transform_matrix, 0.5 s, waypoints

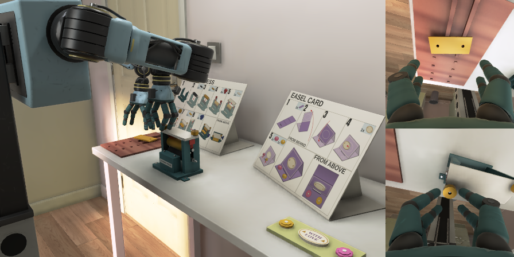R 404 58 148, -12 -3 -99, 25 -97 0, 32, tips 18 -24 131, 19 24 131, -19 24 131, -19 -23 131. L 467 326 85, -18 -4 -98, 24 -97 0, 109, tips 19 62 131, 19 -63 131, -19 -63 131, -19 63 131. Base. Camera -228 -994 479, 57 78 -27, 80 -60 -3
right matrix: 0.961 0.252 -0.116 0.404 0.250 -0.968 -0.029 0.058 -0.120 -0.001 -0.993 0.148; gripper: 0.032; thumb: 0.018 -0.024 0.131; index: 0.019 0.024 0.131; middle: -0.019 0.024 0.131; ring: -0.019 -0.023 0.131
left matrix: 0.954 0.237 -0.184 0.467 0.233 -0.972 -0.040 0.326 -0.189 -0.004 -0.982 0.085; gripper: 0.109; thumb: 0.019 0.062 0.131; index: 0.019 -0.063 0.131; middle: -0.019 -0.063 0.131; ring: -0.019 0.063 0.131
base: 0.000 0.000 0.000

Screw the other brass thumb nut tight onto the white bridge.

right matrix: 0.049 0.999 -0.007 0.421 0.992 -0.050 -0.120 0.044 -0.120 -0.001 -0.993 0.148; ring: -0.019 -0.023 0.130
left matrix: 0.954 0.237 -0.184 0.467 0.233 -0.972 -0.040 0.326 -0.189 -0.004 -0.982 0.086; middle: -0.019 -0.062 0.131; ring: -0.019 0.062 0.131
